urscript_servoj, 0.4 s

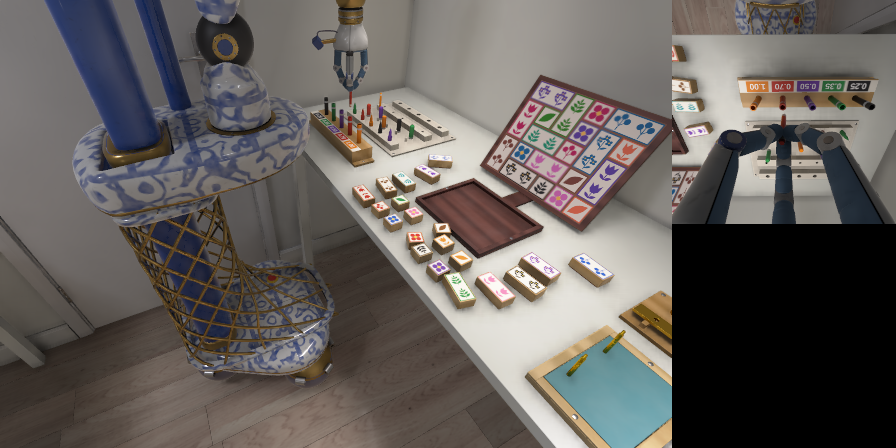R joints 11 8 22 134 -5 38 -47, 369 51 985, 1 0 -100, 49 87 1, 1, tips 0 -10 145, 6 4 145, -8 4 145. Torso joints 578. Base. Camera -57 -796 1312, 31 69 -65, 91 -42 -2
servoj([0.1986, 0.1446, 0.3783, 2.3342, -0.0810, 0.6662, -0.8231])
rq_move(253)
set_thumb([0.000, -0.010, 0.145])
set_index([0.006, 0.004, 0.145])
set_middle([-0.008, 0.004, 0.145])
set_torso([0.578])
set_base([0.000, 0.000, 0.0000])

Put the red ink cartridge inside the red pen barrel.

servoj([0.1981, 0.1541, 0.3764, 2.3367, -0.0856, 0.6572, -0.8212])
rq_move(249)
set_thumb([0.000, 0.005, 0.137])
set_index([-0.009, -0.007, 0.134])
set_middle([0.009, -0.008, 0.133])
